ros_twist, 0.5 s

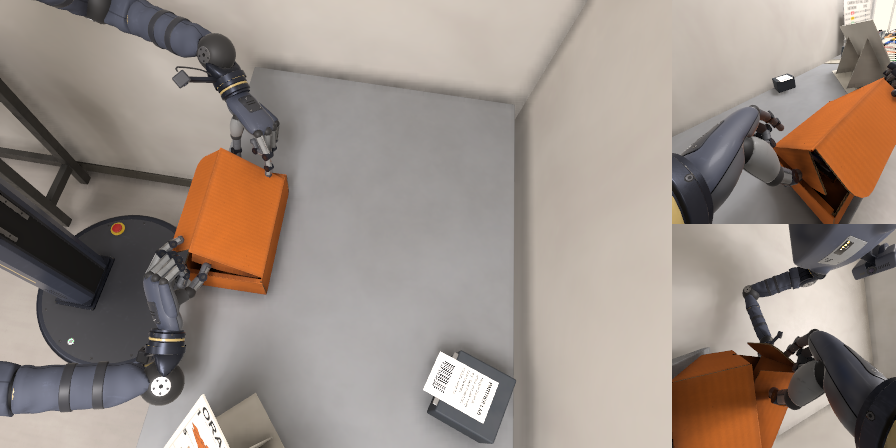R 444 -62 932, 35 92 -16, -66 37 65, 35, tips 15 13 124, 15 83 125, 7 44 73, -9 41 65, -22 39 59. L 504 154 927, 5 -53 -85, -87 39 -30, 47, tips 15 -5 125, 15 -90 125, 6 -43 74, -10 -40 66, -21 -39 60. Base. Camera 739 -309 1732, -5 41 -91, 98 18 2

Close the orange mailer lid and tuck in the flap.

right_twist: {linear: {x: -0.010, y: -0.020, z: 0.007}, angular: {x: 0.00, y: 0.00, z: 0.00}}
right_gripper: {position: 0.033}
right_thumb: {thumb_x: 0.000, thumb_y: 0.000, thumb_z: 0.000}
right_index: {index_x: 0.000, index_y: 0.000, index_z: 0.000}
right_middle: {middle_x: 0.000, middle_y: 0.000, middle_z: 0.000}
right_ring: {ring_x: 0.000, ring_y: 0.000, ring_z: 0.000}
right_little: {little_x: 0.000, little_y: 0.000, little_z: 0.000}
left_twist: {linear: {x: -0.010, y: -0.012, z: -0.049}, angular: {x: -0.08, y: -0.13, z: 0.00}}
left_gripper: {position: 0.047}
left_thumb: {thumb_x: 0.000, thumb_y: 0.000, thumb_z: 0.000}
left_index: {index_x: 0.000, index_y: 0.000, index_z: 0.000}
left_middle: {middle_x: 0.000, middle_y: 0.000, middle_z: 0.000}
left_ring: {ring_x: 0.000, ring_y: 0.000, ring_z: 0.000}
left_little: {little_x: 0.000, little_y: 0.000, little_z: 0.000}
cmd_vel: {linear: {x: 0.000, y: 0.000}, angular: {z: 0.000}}
